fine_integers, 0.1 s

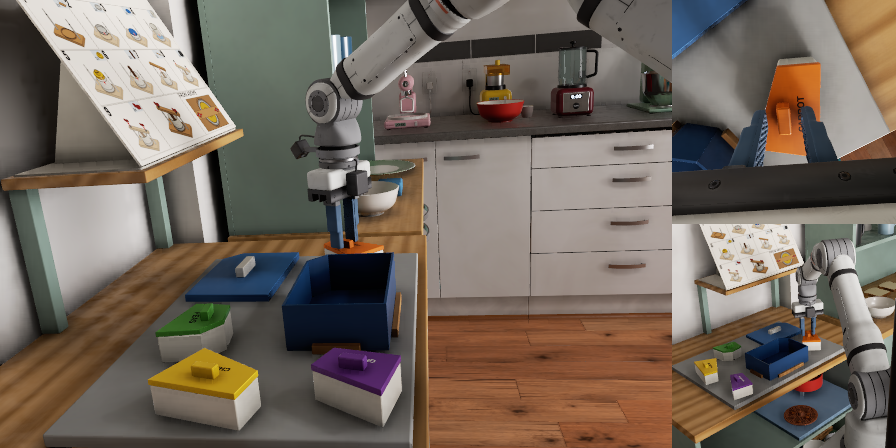R 575 -404 76, 0 -1 -100, -59 -81 0, 30. Camera 536 536 366, 5 -96 -27, -100 -3 -8
57463,-40371,7615,29843,-9690,99,3000

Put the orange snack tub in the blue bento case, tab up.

57468,-40370,7248,29841,-9690,117,800
